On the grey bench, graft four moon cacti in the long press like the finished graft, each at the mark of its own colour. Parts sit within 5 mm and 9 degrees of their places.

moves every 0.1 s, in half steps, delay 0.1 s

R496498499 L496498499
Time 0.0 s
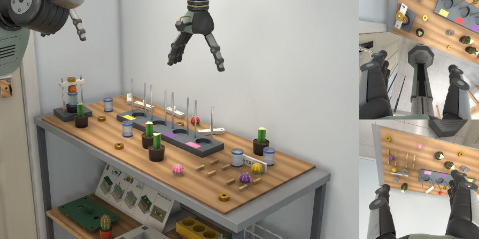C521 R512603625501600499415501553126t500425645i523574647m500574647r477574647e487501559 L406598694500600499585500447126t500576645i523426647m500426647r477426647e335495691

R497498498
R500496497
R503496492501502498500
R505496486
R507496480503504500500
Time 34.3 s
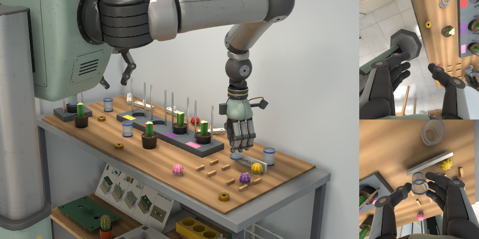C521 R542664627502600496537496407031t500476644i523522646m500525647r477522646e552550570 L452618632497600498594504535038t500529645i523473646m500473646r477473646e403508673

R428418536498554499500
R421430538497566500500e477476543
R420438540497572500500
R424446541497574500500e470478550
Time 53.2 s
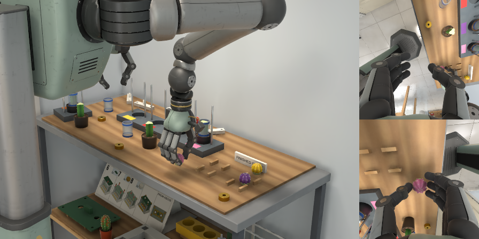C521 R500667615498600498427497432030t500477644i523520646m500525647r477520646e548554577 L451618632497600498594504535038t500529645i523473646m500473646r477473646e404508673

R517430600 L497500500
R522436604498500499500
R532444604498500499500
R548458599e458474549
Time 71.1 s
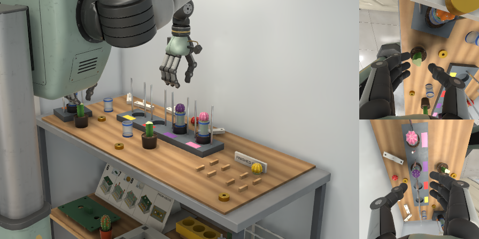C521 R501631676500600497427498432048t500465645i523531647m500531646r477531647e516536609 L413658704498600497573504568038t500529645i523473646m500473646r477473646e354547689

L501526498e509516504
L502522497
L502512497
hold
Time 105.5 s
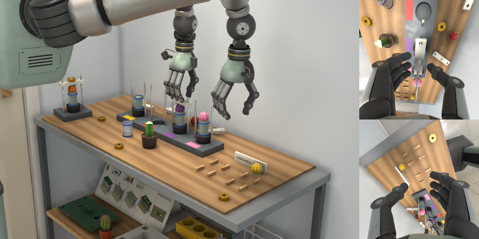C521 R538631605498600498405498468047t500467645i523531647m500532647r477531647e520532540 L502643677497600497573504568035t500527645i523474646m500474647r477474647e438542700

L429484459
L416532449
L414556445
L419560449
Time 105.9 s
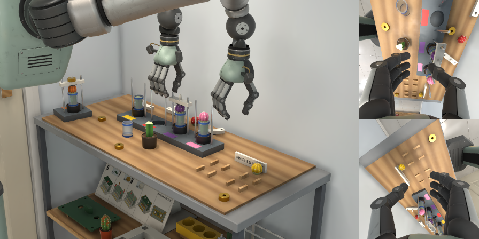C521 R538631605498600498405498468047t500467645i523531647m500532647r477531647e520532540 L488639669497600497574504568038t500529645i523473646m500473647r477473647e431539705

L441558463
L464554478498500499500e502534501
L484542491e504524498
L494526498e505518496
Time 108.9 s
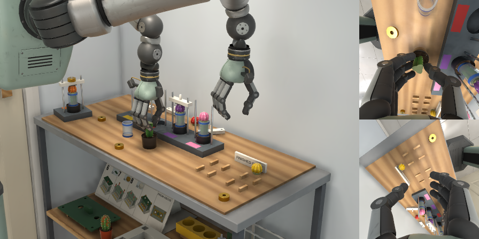C521 R538631605498600498405498468047t500467645i523531647m500532647r477531647e520532540 L475663660497600496574504568023t500520644i523484646m500479647r477486646e431554707

L489446524
L477440563
L468448601
L480462623500500503500e431468538
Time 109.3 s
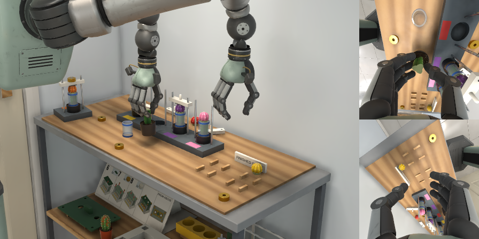C521 R538631605498600498405498468047t500467645i523531647m500532647r477531647e520532540 L472653670498600497574504568023t500520645i523484646m500479647r477486646e424548712

L504474624e461476518
L542486607e497488500
L565500584500500500500e533502483
L552516547
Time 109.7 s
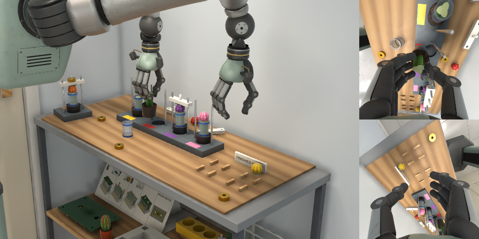C521 R538631605498600498405498468047t500467645i523531647m500532647r477531647e520532540 L476649695497600496574505568023t500520645i523484646m500479647r477486646e414543717

L522526517
L502526501
L496518499
L496510499
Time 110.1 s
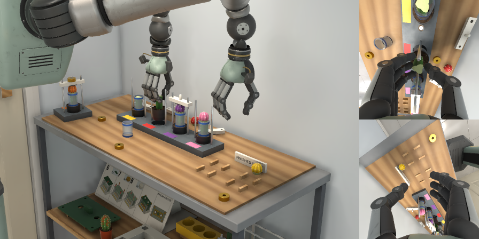C521 R538631605498600498405498468047t500467645i523531647m500532647r477531647e520532540 L481654699496600496574505567023t500520645i523484646m500479647r477486646e419546715

hold
hold
hold
hold
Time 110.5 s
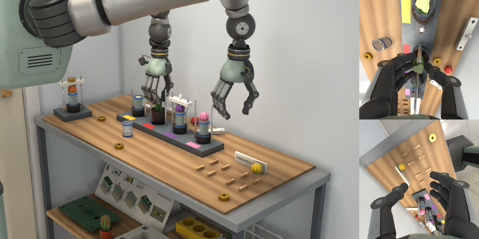C521 R538631605498600498405498468047t500467645i523531647m500532647r477531647e520532540 L481656699497600496574505568023t500520645i523484646m500479647r477486646e420547714

L497498498
L497498498
hold
L498498496
hold
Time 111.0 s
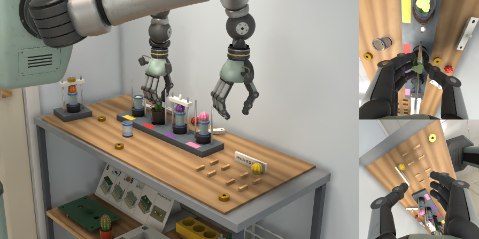C521 R538631605498600498405498468047t500467645i523531647m500532647r477531647e520532540 L481656699497600496574505568023t500520645i523484646m500479647r477486646e420547714

hold
hold
L497510500
L497524500
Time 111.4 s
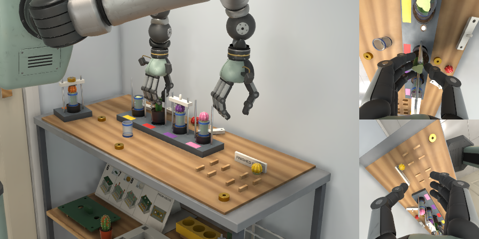C521 R538631605498600498405498468047t500467645i523531647m500532647r477531647e520532540 L481656699497600496574505568023t500520645i523484646m500479647r477486646e420547714

L497530500
L498526499
L498514499
hold
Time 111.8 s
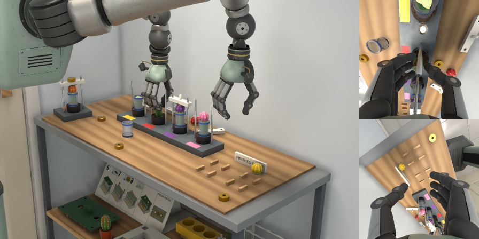C521 R538631605498600498405498468047t500467645i523531647m500532647r477531647e520532540 L481662699497600496574505568023t500520645i523484646m500479647r477486646e421550714

hold
Lt500497500m500505499
L498500499t500499500m500502500
Lt500501500m500499500
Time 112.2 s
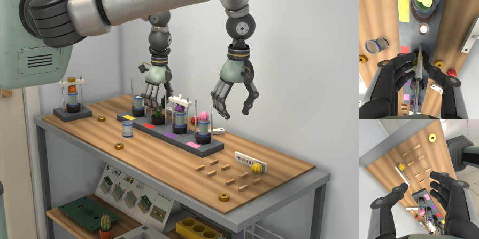C521 R538631605498600498405498468047t500467645i523531647m500532647r477531647e520532540 L481662699497600496574505568023t500520645i523484646m500479647r477486646e421551714

Li500499500r500499500
Lt500501500i500498500m500499500r500498500
L497498498t500501500m500499500
L497496498t500503500i500496500m500497500r500496500
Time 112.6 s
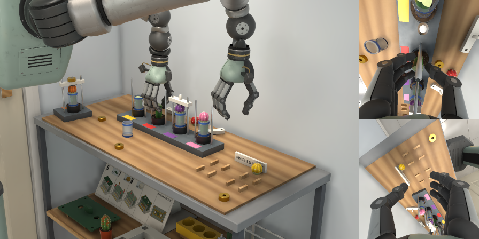C521 R538631605498600498405498468047t500467645i523531647m500532647r477531647e520532540 L481662699497600496574505568026t500522645i523483646m500478647r477485646e421551714

L498490499t500508499i500492500m500494499r500491500
L495470496t500511499i500489500m500491499r500487500
L489448492t500510500i500488501m500491500r500487501
L468436473i500492500m500494500
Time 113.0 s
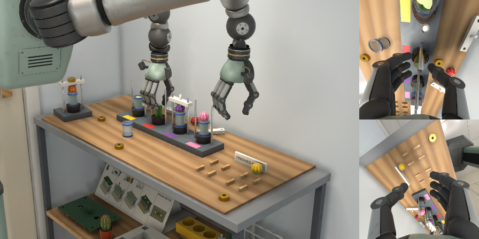C521 R538631605498600498405498468047t500467645i523531647m500532647r477531647e520532540 L481658699497600496574505568040t500529644i523474646m500471646r477475646e420549714

L446432452r500495500
L426454442i500498500m500499500e457472517
L416486439500500500500
L419530451r500499500
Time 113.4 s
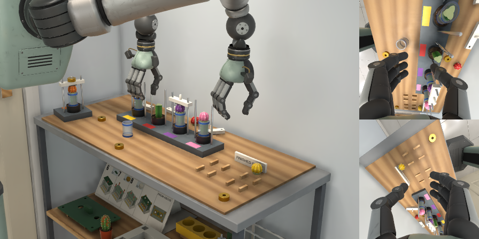C521 R538631605498600498405498468047t500467645i523531647m500532647r477531647e520532540 L468647689497600497574504568049t500534645i523468646m500467647r477468646e411542718

L430564470
L454572485
L475564494
L490542497
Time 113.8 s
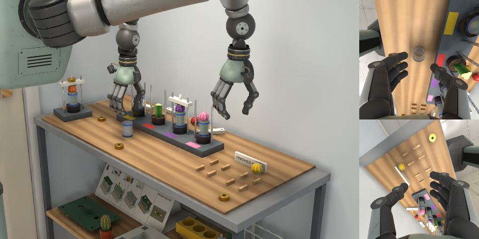C521 R538631605498600498405498468047t500467645i523531647m500532647r477531647e520532540 L456659683497600497574504568049t500534645i523468647m500467647r477468646e405549721

L497524498
hold
L498500499
hold
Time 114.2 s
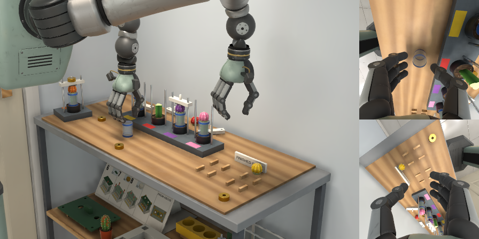C521 R538631605498600498405498468047t500467645i523531647m500532647r477531647e520532540 L455664683497600497574504568049t500534645i523468647m500467647r477468646e406553721

hold
hold
hold
L501498498
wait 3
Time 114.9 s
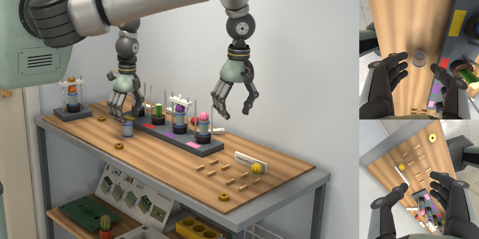C521 R538631605498600498405498468047t500467645i523531647m500532647r477531647e520532540 L455664683497600497574504568049t500534645i523468647m500467647r477468646e406553721

L498514499e510504497
L497530498e515510496
Re501504506 L498534499501500498500e511518496
L498530499
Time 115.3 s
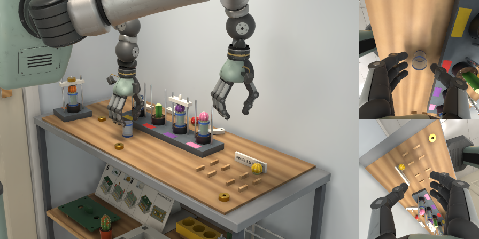C521 R538631605498600498405498468047t500467645i523531647m500532647r477531647e520532540 L455669682497600497574504567049t500534645i523468647m500467647r477468646e407554721

L498516499
hold
L498498499
hold
Lt500498500i500502500m500502500r500502500
Lt500495500i500505500m500505500r500505500
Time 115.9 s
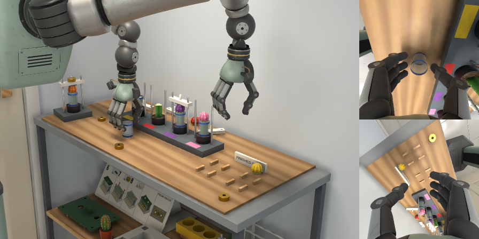C521 R538631605498600498405498468047t500467645i523531647m500532647r477531647e520532540 L455672682498600497574504568049t500534645i523468647m500467647r477468646e408556720

Lt500492500i500509500m500509500r500508500
Lt500495500i500505500m500505500r500505500
Lt500495500i500505500m500505500r500505500
Lt500495500i500504500m500504500r500504500
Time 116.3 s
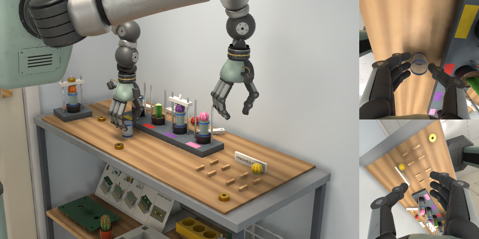C521 R538631605498600498405498468047t500467645i523531647m500532647r477531647e520532540 L455672683498600497574504568036t500528645i523475647m500474647r477474646e408556720

Lt500498500i500501500m500501500r500501500
Lt500495498i500502499m500503499r500502499
hold
Lt500495499i500503500m500505499r500502500
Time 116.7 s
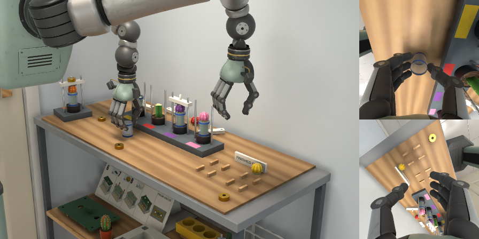C521 R538631605498600498405498468047t500467645i523531647m500532647r477531647e520532540 L455672683498600497574504568032t500525644i523478646m500475647r477477646e408556720

Li500502500
hold
Lm500506499r500501500
L498494499i500501500
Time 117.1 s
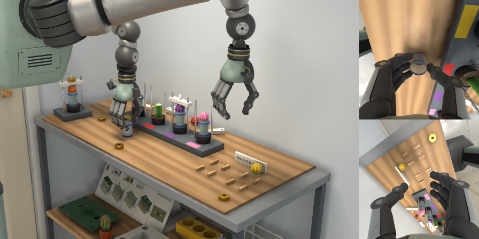C521 R538631605498600498405498468047t500467645i523531647m500532647r477531647e520532540 L455672683498600497574504568031t500524645i523480646m500475647r477479646e408556720

L500472500t500496499r500501500
L504446501
L519420504
L536404509499500502500
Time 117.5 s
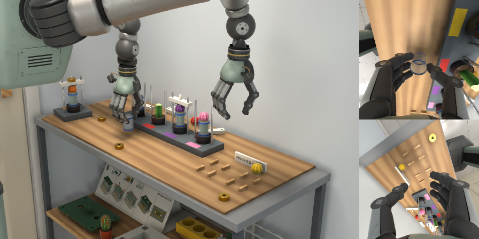C521 R538631605498600498405498468047t500467645i523531647m500532647r477531647e520532540 L456664683498600497574504568031t500524645i523480646m500475647r477480646e407553721

L552400517498500503500e518444489
L562412527498500503500e528450483
L572440547498500503500e538466479
L577468561498500503500
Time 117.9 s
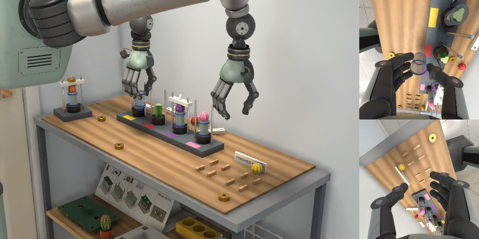C521 R538631605498600498405498468047t500467645i523531647m500532647r477531647e520532540 L469644688496600495574506567031t500524645i523480646m500475647r477480646e409542719

L563496555
L543516540
L520522520
L504518505
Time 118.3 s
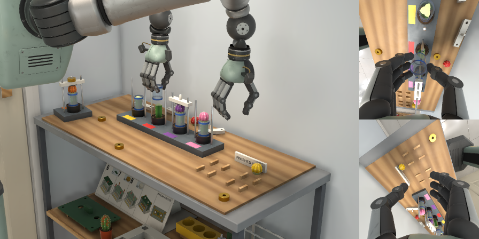C521 R538631605498600498405498468047t500467645i523531647m500532647r477531647e520532540 L481645699495600494573508567031t500524645i523480646m500475647r477480646e418541715

L498510499
hold
hold
hold
L497516498
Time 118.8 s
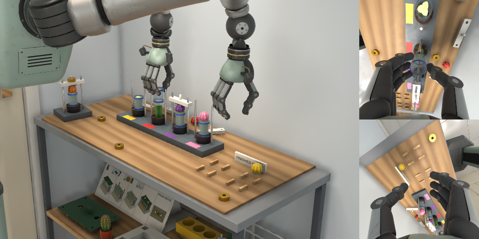C521 R538631605498600498405498468047t500467645i523531647m500532647r477531647e520532540 L481647700495600495573507567031t500524645i523480646m500475647r477480646e419543714

L497536498
L498544499
L498542499
L498542499
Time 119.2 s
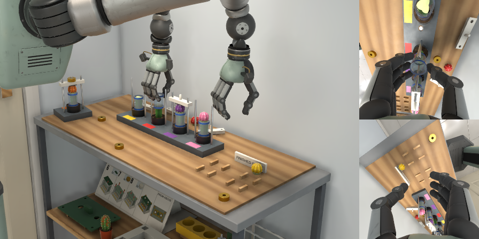C521 R538631605498600498405498468047t500467645i523531647m500532647r477531647e520532540 L481654699495600494573508567031t500524645i523480646m500475647r477480646e420547714

L498538499
L498522499m500507498
hold
hold
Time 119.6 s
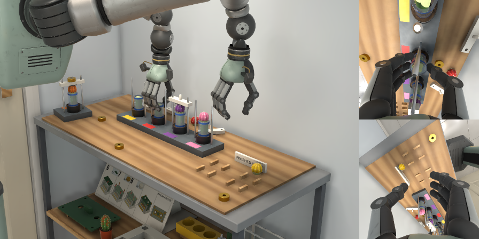C521 R538631605498600498405498468047t500467645i523531647m500532647r477531647e520532540 L481661699495600494573508568031t500524644i523480646m500475647r477480646e422551714

Lt500497500m500505499
Lt500499500m500502500
Lt500501500m500499500
Li500499500r500499500
Lt500501500i500498500m500499500r500498500
Lt500501500m500499500
L498496499t500504500i500496500m500497500r500496500
L498488499t500507500i500491500m500494500r500492500
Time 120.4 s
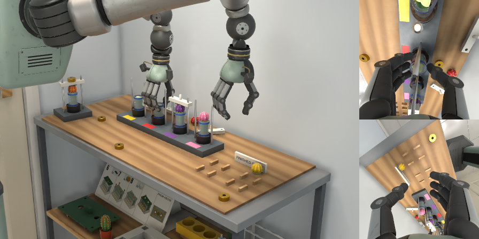C521 R538631605498600498405498468047t500467645i523531647m500532647r477531647e520532540 L481661699495600495573507567034t500525645i523479646m500473647r477478646e422551714

L498464499t500508500i500490500m500494499r500490500
L498440499498506499500e494464501
L498418499498530499500m500499500e494446498
L497406498501556498500i500498500e495436494
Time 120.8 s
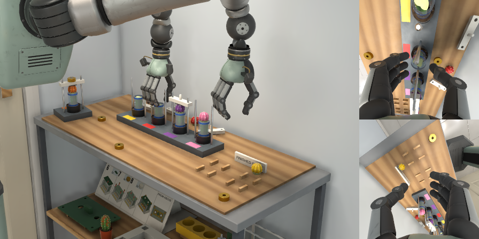C521 R538631605498600498405498468047t500467645i523531647m500532647r477531647e520532540 L482654699495600494575507566047t500532645i523470646m500468646r477469646e420547714

L503412500501570498500e502440487
L513434502500574500500e516452479
L528480506500574500500e536478472
L538520509501576498500
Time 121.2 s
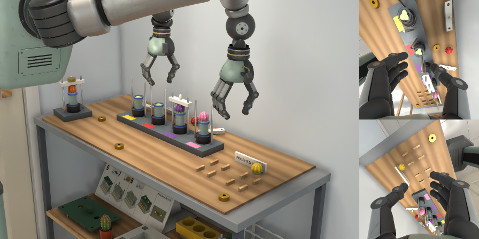C521 R538631605498600498405498468047t500467645i523531647m500532647r477531647e520532540 L483637700495600496597506524048t500534645i523468646m500468647r477468646e419534712

L540544510500576497500e545528477
L538548509500576497500e541536479
L534550508501576496500e541544479
L531554508502578497500e540548477
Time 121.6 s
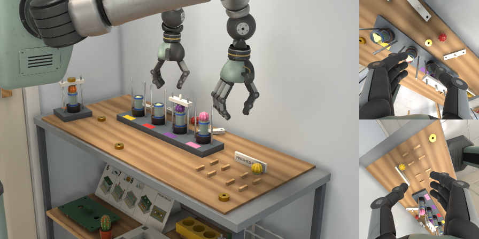C521 R538631605498600498405498468047t500467645i523531647m500532647r477531647e520532540 L492644702495600499595505468048t500534645i523468646m500468647r477468646e428537707

L527568508501576496500e534556481
L522580504501572496500e528568483
L512584504500550497500e524572485
L503578500501524498500
